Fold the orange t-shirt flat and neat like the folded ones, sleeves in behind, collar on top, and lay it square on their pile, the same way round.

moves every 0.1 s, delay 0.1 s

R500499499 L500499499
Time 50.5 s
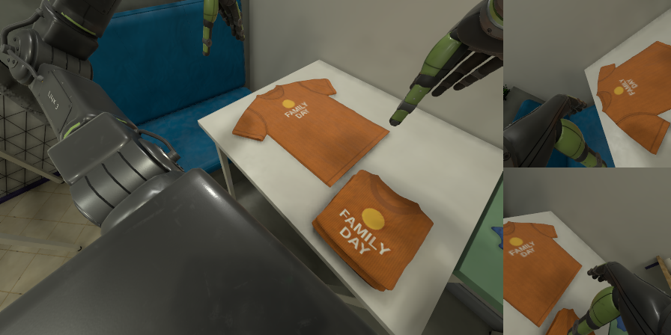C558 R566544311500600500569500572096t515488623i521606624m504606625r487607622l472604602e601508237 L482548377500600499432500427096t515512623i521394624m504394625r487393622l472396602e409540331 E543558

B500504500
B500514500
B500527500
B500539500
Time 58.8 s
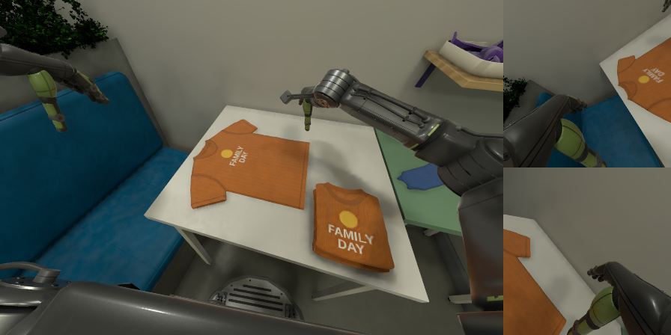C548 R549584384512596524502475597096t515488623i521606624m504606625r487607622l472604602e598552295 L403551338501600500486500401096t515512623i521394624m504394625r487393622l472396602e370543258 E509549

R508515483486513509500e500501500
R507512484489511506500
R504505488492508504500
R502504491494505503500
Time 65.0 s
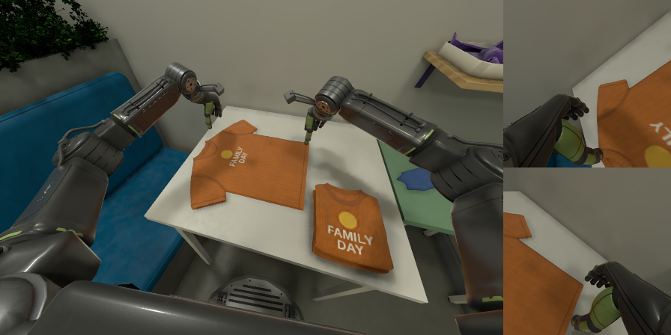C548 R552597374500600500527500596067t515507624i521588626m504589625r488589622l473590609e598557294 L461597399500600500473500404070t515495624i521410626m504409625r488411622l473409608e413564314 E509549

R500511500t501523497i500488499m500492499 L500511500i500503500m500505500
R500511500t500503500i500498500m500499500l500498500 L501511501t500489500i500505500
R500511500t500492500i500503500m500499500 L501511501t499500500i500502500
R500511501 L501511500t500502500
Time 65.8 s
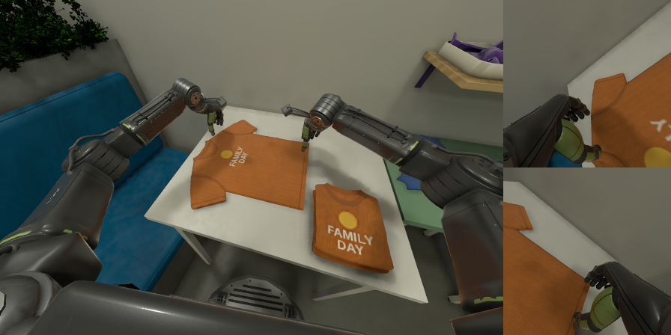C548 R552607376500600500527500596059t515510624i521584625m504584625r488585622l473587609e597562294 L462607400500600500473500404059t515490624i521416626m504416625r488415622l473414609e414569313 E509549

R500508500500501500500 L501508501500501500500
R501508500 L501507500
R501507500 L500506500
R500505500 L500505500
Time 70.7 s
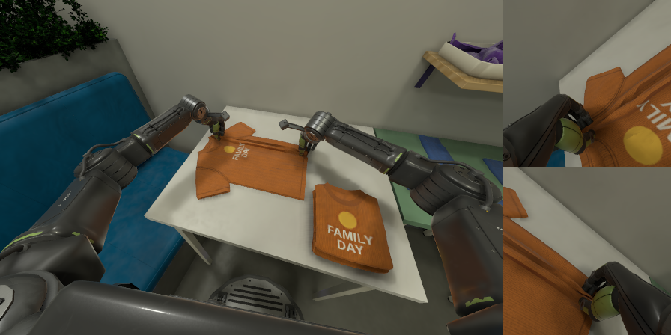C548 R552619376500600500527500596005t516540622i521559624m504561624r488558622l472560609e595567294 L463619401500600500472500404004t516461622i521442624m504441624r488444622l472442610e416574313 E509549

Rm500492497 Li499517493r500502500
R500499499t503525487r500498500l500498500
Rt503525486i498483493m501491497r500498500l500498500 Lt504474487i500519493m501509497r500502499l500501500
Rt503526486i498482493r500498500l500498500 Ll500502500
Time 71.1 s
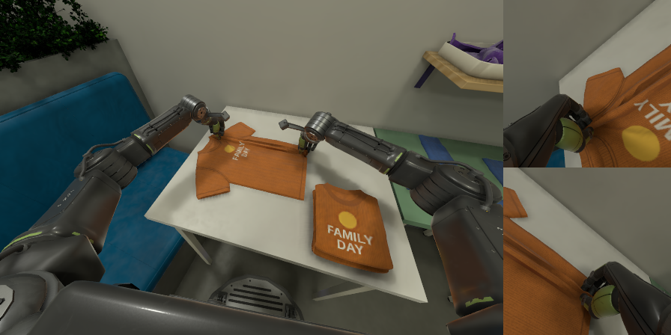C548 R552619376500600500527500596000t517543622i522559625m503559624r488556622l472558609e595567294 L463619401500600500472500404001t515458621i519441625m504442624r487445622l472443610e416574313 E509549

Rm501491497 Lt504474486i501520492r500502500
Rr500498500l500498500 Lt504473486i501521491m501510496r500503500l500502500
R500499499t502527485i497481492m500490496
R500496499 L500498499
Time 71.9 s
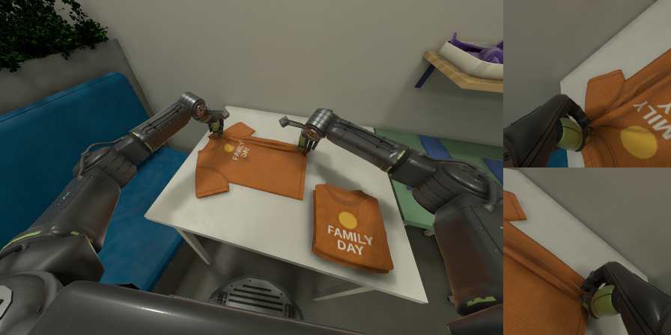C548 R552616376500600500527500596000t517543622i523558625m504558625r488553622l472555609e595566294 L463617401500600500472500404000t515457622i516441625m504443625r487448622l472446610e416574313 E509549

R501485498 L500485499
R501484499i497480492 L501484499r500501500
R500484499 L501483499m500511495
R500485499 L500484499e500490503
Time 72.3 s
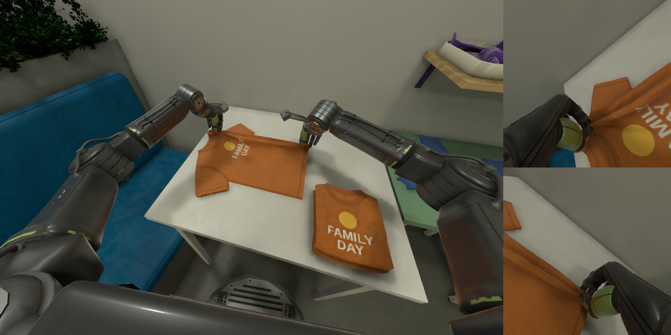C548 R552610376500600500527500596000t518543622i524558625m504558625r488553622l473554609e596564294 L463610401500600500472500404000t515457622i516441626m505443625r487449622l473447610e415571313 E509549

R500485499m500489495r500499500 L500485499
R500486499t502529484l500499500 L500486499l500501500
R500487499 L500487499t505472485
R501489499e500492501 L500488499
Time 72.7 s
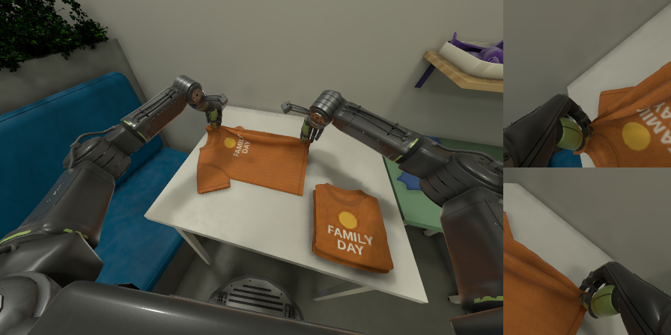C548 R552604376500600500528500596000t518544622i525558626m504555624r488552622l473554609e596561294 L463604401500600500472500404000t515457622i516441626m504444625r487449622l473447610e415568314 E509549

R501490499i495480491r500499500 L500490499
L501494499
hold
R500499499
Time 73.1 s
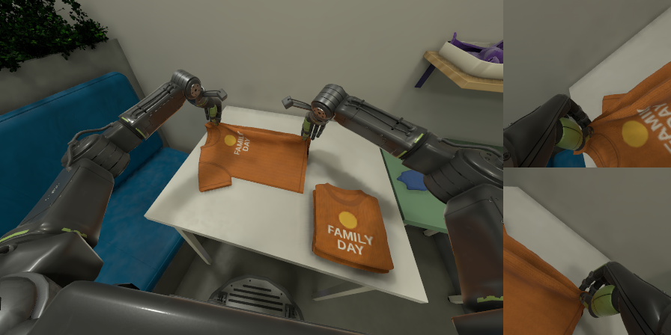C548 R552601376500600500528500596000t518544622i525558626m504554624r488551622l473553609e596558295 L463601401500600500472500404000t515456622i516441626m504444625r487449622l473448610e415566314 E509549

hold
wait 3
R501493500501499500500 L500493499501499500500
R501487502502498500500 L500487499502498500500
R501484503503499500500 L499483499502498500500
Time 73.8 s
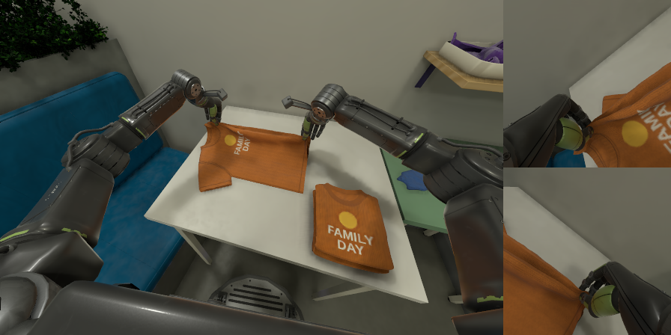C548 R552600376500600500527500596000t518544622i525558626m504554624r488551622l473553609e596558295 L463600401500600500473500404000t515456622i516441626m504444625r487449622l473448610e415566314 E509549

R501483503503499499500 L499483500502499499500
R501481504503499499500 L499482501503499499500
R500480505503499499500 L499480501503499499500
R500478506503498499500 L499478501504499499500
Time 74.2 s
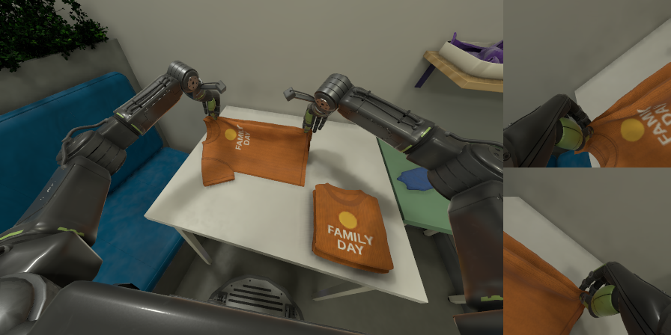C548 R552593379501600504525496597000t518544622i525558626m504554624r488551622l473553609e596555295 L463593402501600504475504403000t515456622i516441626m504443625r487449622l473448610e414564314 E509549

R500478506504498499500 L499477502504498499500
R500477507505499499500 L499477502504498499500
R500475508505498499500 L499475502505498499500
R499475508505498499500e495487503 L498475503505498499500i504523491
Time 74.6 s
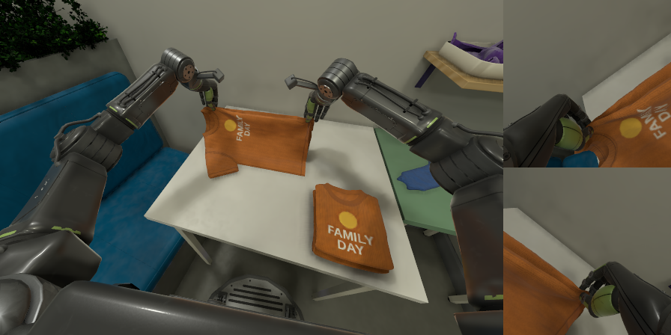C548 R552584382503599510523490597000t518545622i525558626m504554624r488551622l473553609e595552296 L462584403503599510477510403000t515456622i516440626m504443625r487449622l473448610e414561314 E509549

R499475509505498499500 L498474504505498499500
R499475510506498499500 L498474504506498499500
R499475510506498499500 L498475504506498499500m501511495r500501500
R499475510506498499500 L497474504506498499500
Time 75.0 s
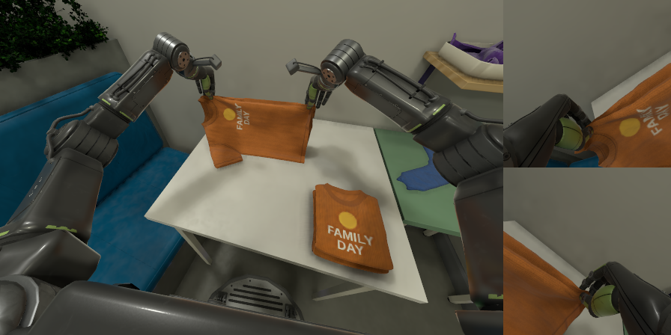C548 R552575387504599516520483597000t518545622i525558626m504554624r488551622l473553609e593547297 L461575405504599517480517403000t515456622i516441626m504444625r487449622l473448610e413557315 E509549

R499474511507498499500 L497474505507498499500
R498474512507498499500 L497475505507498499500e499490500
R498475512507498499500 L497475505507498499500i504524490
R497475513508498499500 L496475506507498499500
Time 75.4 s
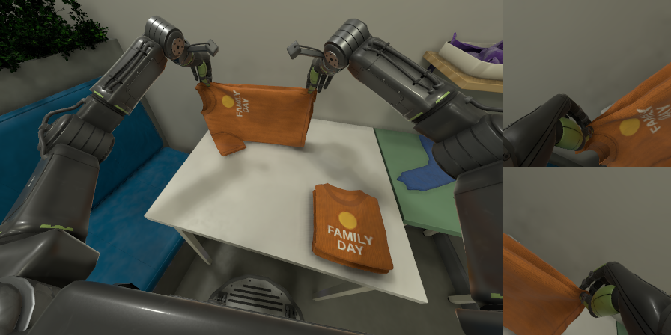C548 R551562393505596527516473595000t518545622i525558626m504554624r488551622l473553609e590543298 L460562409505596527484528405000t515456622i516441626m504444626r487450622l473448610e413553315 E509549

R497476514508498499500 L496475507508497499500
R497477514508498499500 L496477508508497499500
R497477515509498499500e490491503 L495477508508498499500
R496478515509498499500 L495477508508498499500
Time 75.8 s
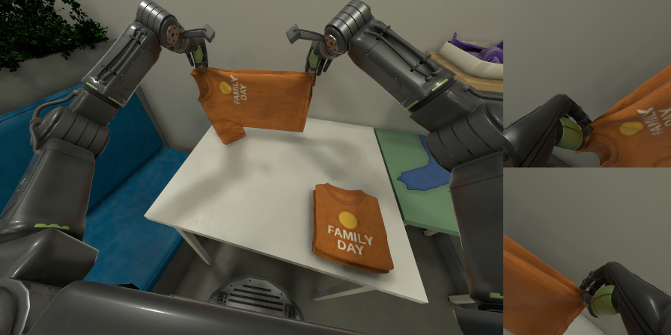C548 R549552400505592538512462592000t518545622i525558626m504554624r488551622l473553609e586540299 L458552413505592538488539409000t515456622i517441626m504444626r487450622l473448610e413550315 E509549

R496479514508498499500 L495478508508498499500
R496480514508498499500 L496480509508498499500
R496481514508498499500 L495481509508498499500l500501500
R496482514508498500500 L496481508508498499500
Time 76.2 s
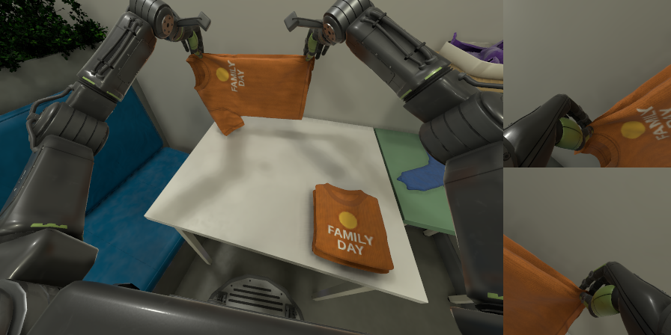C548 R547543408505587549509451587000t518545622i525559626m504554624r488551622l473553609e581537301 L455543417505587549491549413000t515456622i517441626m504443626r487450622l473448610e414549315 E509549

R496483513508499500500 L496483507508498499500
R496485512507499499500 L496485507507498500500m501512494
R497486511507498499500 L496486507506498500500
R498487510506499500500 L497486506506498499500
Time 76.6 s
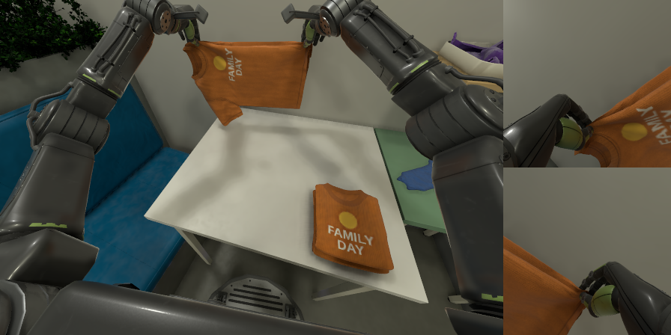C548 R545536415505581558506442581000t518545622i525559626m504554624r488551622l473553609e575535302 L453536422504581558494559419000t515455622i517440626m504443626r487450622l473449610e415547316 E509549

R498490508505499500500t501527485 L498488504506499499500
R499493504 L499493502
Ri494479491
Rm501492497 L501498498
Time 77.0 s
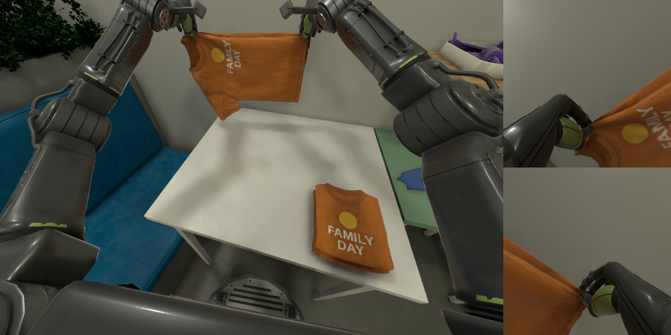C548 R543531419504577564504436577000t518546622i525559626m504554624r488551622l473553609e570534303 L452532425504577564496564424000t515455622i517440626m504444626r487450622l473449610e416547316 E509549

R502500498501500500500i497477490l500499500
hold
R501499498
hold
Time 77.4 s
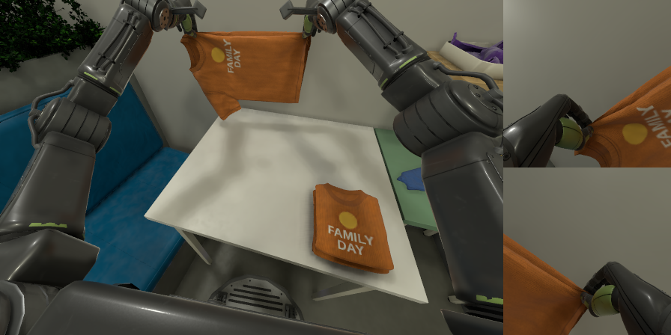C548 R544531420504576564504436576000t517546621i515561626m504553624r488551622l473553609e571534303 L452531425504577564496564424000t515455622i517440626m504444626r487450622l473449610e416547316 E509549

hold
R501499497
hold
hold
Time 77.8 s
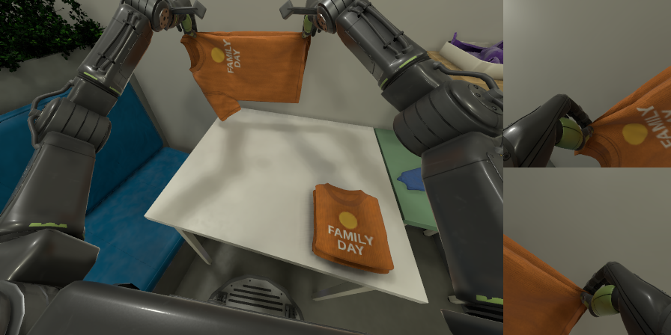C548 R543531419504576564504436576000t517546621i516561626m504553624r488551622l473552609e571534303 L452531425504577564496564424000t515455622i517440626m504444626r487450622l473449610e416547316 E509549

hold
hold
hold
hold
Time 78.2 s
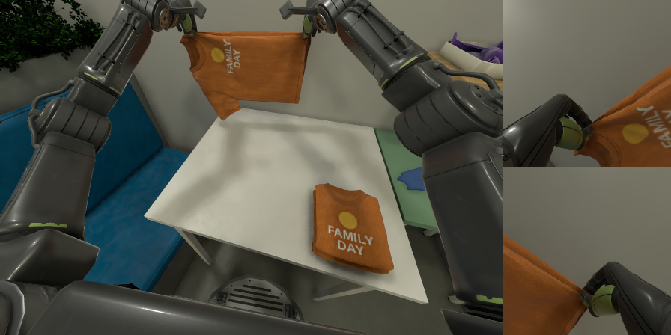C548 R544531419504576564504436576000t517546621i516561626m504553624r488551622l473552609e571534303 L452531425504577564496564424000t515455622i517440626m504444626r487450622l473449610e416547316 E509549

hold
hold
hold
R501504496499500501500 L501504496499499501500
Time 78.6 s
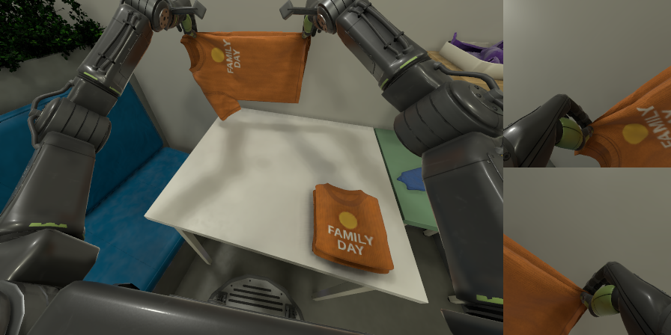C548 R543531419504576564504436576000t517546621i516561626m504553624r488551622l473552609e571534303 L452531425504577564496564424000t515455622i517440626m504444626r487450622l473449610e416547316 E509549

R501509495498499501500 L500509494498499501500
R501512495498499500500 L500512492498499500500
R500513495498499500500 L500513491498499500500
R500514494497499500500 L499514489497498500500e491506495
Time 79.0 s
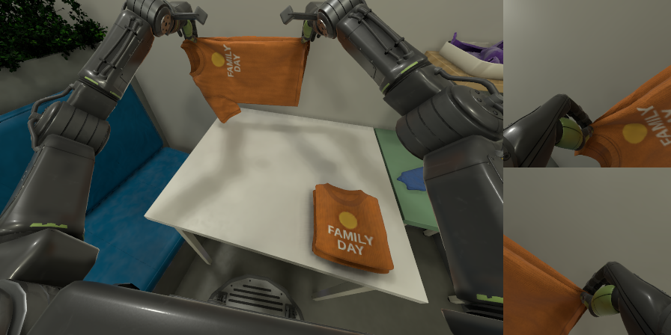C548 R543535418503578563504437578000t517546621i516561626m504553624r488551622l473552609e573536303 L451535423503578562496562422000t515455622i517440626m504444626r487450622l473449610e414549315 E509549

R500515493497498500500 L499515488497498500500
R500515492497498500500e508505499 L499514486497498500500
R500515493496498500500 L500515485496498500500
R500516492496497500500 L499516484495497500500
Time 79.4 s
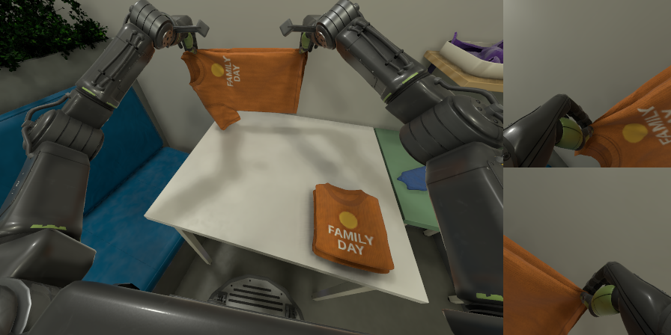C548 R543541416502580560502440580000t517546621i516561626m504553624r488551622l473552609e577539302 L451541419502580560498560420000t515455622i517440626m504444626r487450622l473449610e410552313 E509549

R500517492495497500500 L499517483495497500500
R500516491495497500500 L499517482495497500500
R498517490495497501500 L499517481495497500500
R500518489495497500500 L499517479495497500500
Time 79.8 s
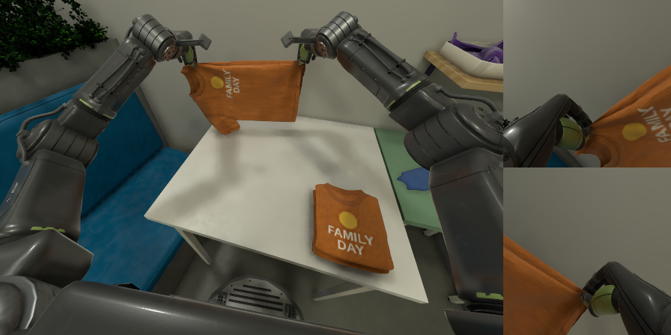C548 R542550413499585553498447585000t517546621i516561626m504553624r488551622l473552609e580542302 L450551411499585553502553415000t515455622i517440626m504444626r487450622l473449610e406555311 E509549

R500518488495497500500 L500518479495497500500
R499519487496497500500 L499519479495497500500
R499519486496498500500 L499519479495498500500
R499519484495498500500e511507495 L500519478495498500500
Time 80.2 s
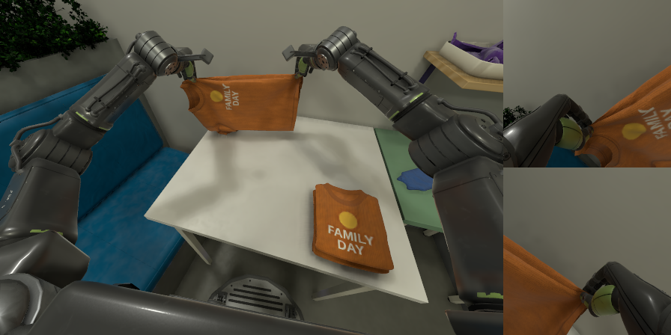C548 R541559408497588547494453588000t518546621i516561626m504553624r488551622l473552609e585547301 L449559402497588547506547412000t515455622i517441626m504444626r487450622l473449610e402559308 E509549

R500520482495498500500e513506494 L500520478496499500500
R500521482496499499500 L500521478496499500500
R501522482496499499500 L501521479495499500500e491504492
R502521482496499500500 L501521479495499500500
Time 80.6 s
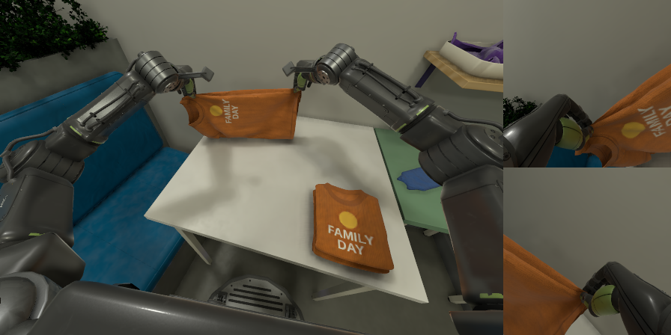C548 R541568402496591541492458591000t518546621i516561626m504553624r488551622l473552609e590550298 L449568394496591542508542410000t515455622i517441626m504444626r487450622l473449610e397563304 E509549

R502521481496499500500 L502521478496499500500
R502522480496499500500 L502521478496499500500
R503521480496499500500 L503521478496499499500
R503521480496499499500 L503521477496499499500
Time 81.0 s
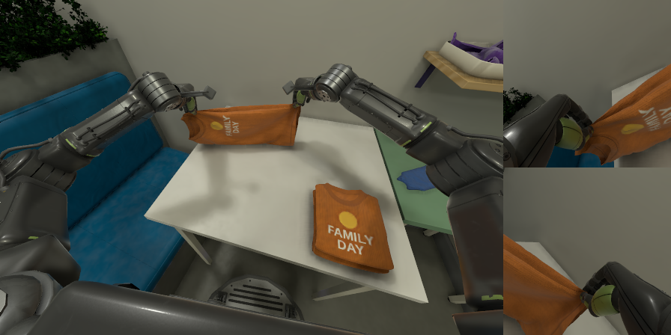C548 R541579392496593536490464593000t518546621i516561626m504553624r488551622l473552609e596555295 L449579383496593535510536407000t515456622i517441626m504444626r487450622l473449610e393565300 E509549

R503520480496500499500 L503520478497500500500
R503521479496500500500 L502520478497500500500
R503520479497499500500e511508491 L502520478496499500500
R503520479497500500500e511506491 L503519478497499500500
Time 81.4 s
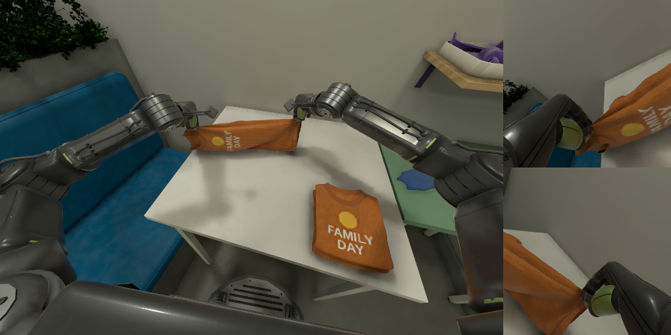C548 R542588385497595531489469595000t518546621i516561626m504553624r488551622l473552609e601559292 L450588375497595531511531406000t515456622i517441626m504444626r487450622l473449610e390568296 E509549

R502519479497500500500 L503519478497500500500
R502519479 L502519478497500500500
R503518479498500499500 L502517479498500500500
R503518479497500500500 L502517479498500500500
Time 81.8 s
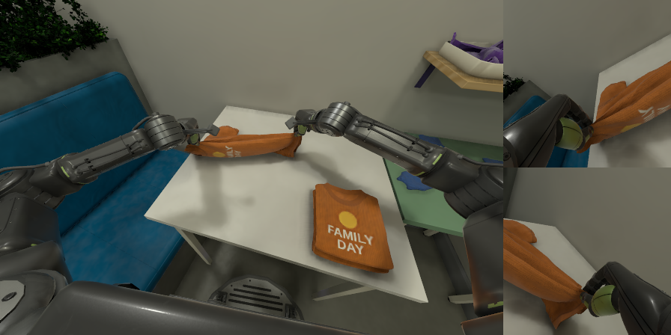C548 R543598375497596527489473596000t518546621i516561626m504553624r488551622l473552609e605563288 L451598364497596526511527404000t515456622i517441626m504444626r487450622l473449610e388571293 E509549

R503516480497500500500 L502517479497500500500
R502516480 L502516480e494501493
R502515480498500499500 L502515481498500499500
R502514481498500500500 L502513481498500499500
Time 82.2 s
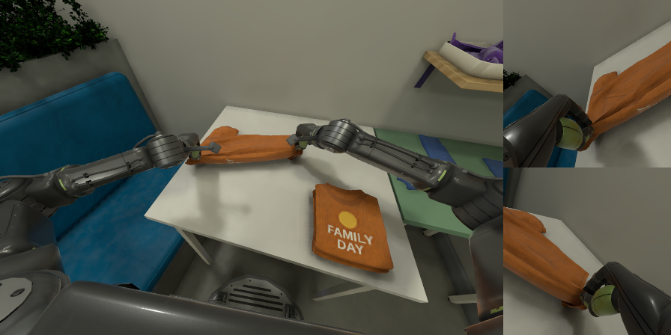C548 R544606366497597523489476597000t518546621i516561626m504553624r488551622l473552609e609567284 L452606355497597523511524403000t515456622i517441626m504444626r487450622l473449610e386572289 E509549

R503513482498500500500t502527485 L502513481498500500500
R503512482 L502511482498500500500
R503510483499500500500 L502510483
R502509483499500500500r500499500e506501493 L502508483499500500500
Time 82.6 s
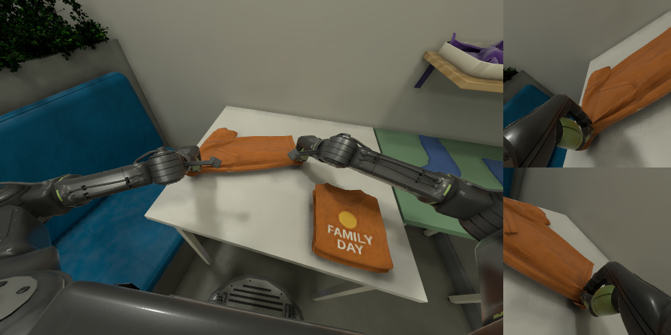C548 R545612358498598521489479597000t518546622i516561626m504553624r488551622l473552609e612570280 L453612347498598521512521403000t515456622i517441626m504444626r487450622l473449610e384574287 E509549

R502507484499500500500 L502507484499500500500
R502505485 L502506485
R502505487499500500500 L502505487499500500500
R502503492 L502503492
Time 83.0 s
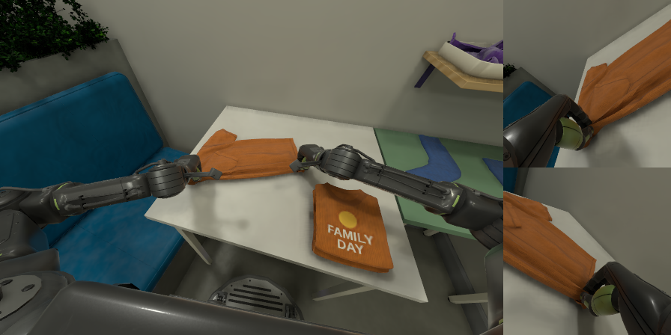C548 R545616351497598520489480597000t518546622i516561626m504553624r488550622l473552609e615570276 L454616340498598520511520403000t515456622i517441626m504444626r487450622l473449610e383575285 E509549

hold
hold
hold
hold
hold
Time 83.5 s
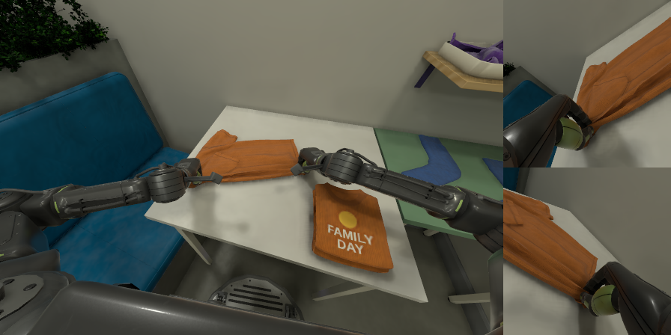C548 R546617349497598519489481597000t518546622i516561626m504553624r488550622l473552609e616571275 L454617339498598519511519402000t515456622i517441626m504444626r487450622l473449610e384576285 E509549

R500500500
hold
L500499499
R500499499
hold
Ri504477491
Rt501518491i504481493m501498498r499505500l499504501 Lt503481491i503518493m501505497r500495501l499495501
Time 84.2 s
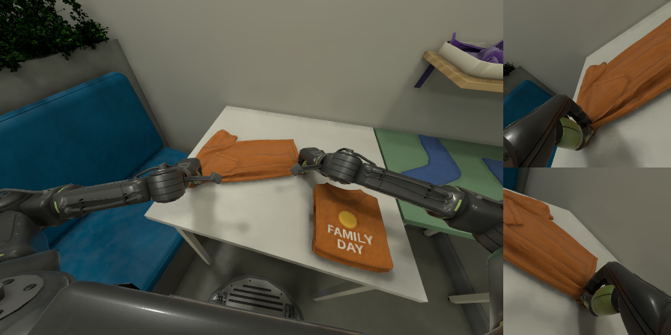C548 R546617349497598519489481597000t518546622i516561626m504553624r488550622l473552609e615571276 L454617339498598519511519402000t515456622i517441626m504444626r487450622l473449610e383576285 E509549

Rt497494500i502499498m500512501r499517501l498514502 Lt501504500i503499498m500492499r499485501l498485501
Rt494473503i497514499m500519501r500526500l499523501 Lt499524503i503485500m500482500r499474501l499477500
Rt495468503i498517499m500523501r501520500 Lt498530503i502483500m500484500r501481500l501478499
Rt497472502i499518500m500516501r501510499l500514499 Lt499528502i501482500m500484500r501490499
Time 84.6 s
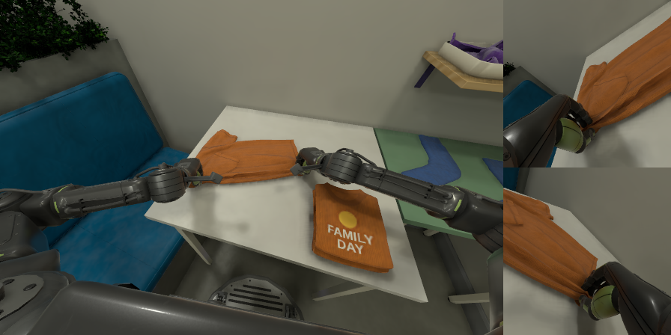C548 R546617349497598519489481598018t516533623i522567626m504566625r487570623l471569611e615571276 L454617339498598519511519402019t516467623i520434626m504433625r486431623l471431610e383576285 E509549

Rt500488500i499507499m500508500r500506499l501508499 Lt500512500i501492499m500492500r501494499l501492499
Rt500497500i500501500 Lt500502500m500496500
Rr500503500 Li500501500
Rt500501500 Li500501500
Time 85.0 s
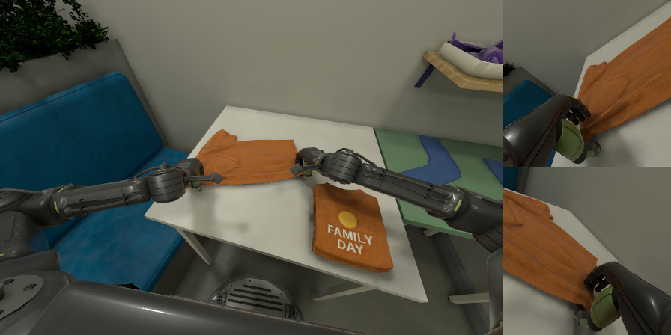C548 R546617349497598519489481597048t515515624i521578625m504578625r487578621l472580610e615571275 L454617339498598519511519402048t515485625i521422625m504422625r488422622l472420609e383576285 E509549

hold
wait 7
R500494499 L500494498
R500488498499500499500 L500488498
R500483498 L499484498499500500500
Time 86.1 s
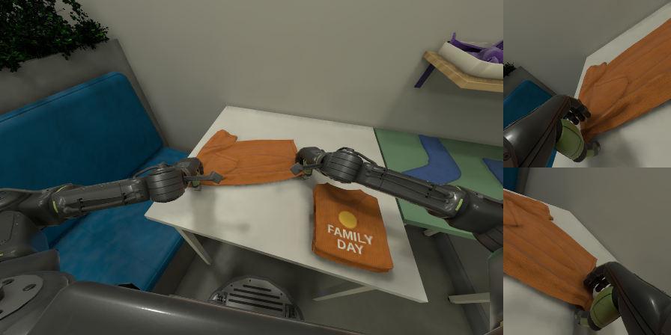C548 R546616349497598519489481598047t515515624i521578626m504578625r488579622l472580610e615571276 L454616338498598519511519402047t515484625i521423625m504422625r488422622l472420609e383576285 E509549

R500481498499500500500 L500481498
R501480499 L500480499499500500500
R502480500499500500500 L500479501
R502479502 L499479502499500500500
